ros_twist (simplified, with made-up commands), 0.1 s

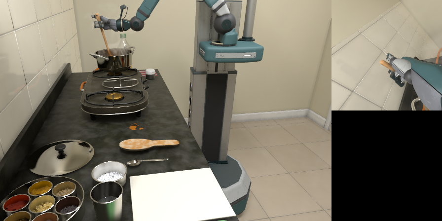R 29 -686 1190, 52 -85 -2, -85 -52 -13, 0, tips 55 100 78, 23 46 56, 5 45 54. Base. Camera 1446 -395 1343, -91 6 -41, 7 100 0

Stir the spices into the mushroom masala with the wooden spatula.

twist: {linear: {x: -0.102, y: 0.175, z: -0.003}, angular: {x: -0.01, y: 0.01, z: -0.19}}
gripper: {position: 0.000}
thumb: {thumb_x: 0.000, thumb_y: 0.000, thumb_z: 0.000}
index: {index_x: 0.000, index_y: 0.000, index_z: 0.000}
middle: {middle_x: 0.000, middle_y: 0.000, middle_z: 0.000}
cmd_vel: {linear: {x: 0.000, y: 0.000}, angular: {z: 0.00}}
